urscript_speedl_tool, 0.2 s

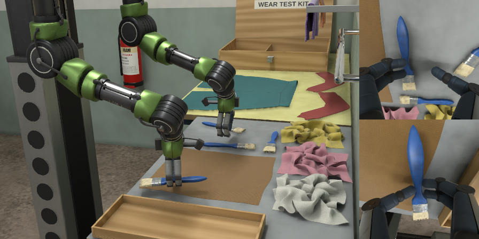R -42 574 1091, 0 100 0, 0 0 -100, 11, tips 0 -15 129, 12 13 131, -12 15 131. L 136 568 1420, 0 100 0, 34 0 94, 43, tips 0 31 130, 12 -30 131, -12 -30 131. Base. Camera 1405, -2 34 94, 100 5 0

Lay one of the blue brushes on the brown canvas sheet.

speedl(in_tool([0.021, -0.046, -0.004, 0.00, 0.01, -0.55]), a=5) # right
rq_move(255) # right
set_thumb([0.000, 0.000, 0.000]) # right
set_index([0.000, 0.000, 0.000]) # right
set_middle([0.000, 0.000, 0.000]) # right
speedl(in_tool([0.007, 0.048, 0.001, -0.04, 0.01, 0.09]), a=5) # left
rq_move(166) # left
set_thumb([0.000, 0.000, 0.000]) # left
set_index([0.000, 0.000, 0.000]) # left
set_middle([0.000, 0.000, 0.000]) # left
set_base([0.000, 0.000, 0.00])
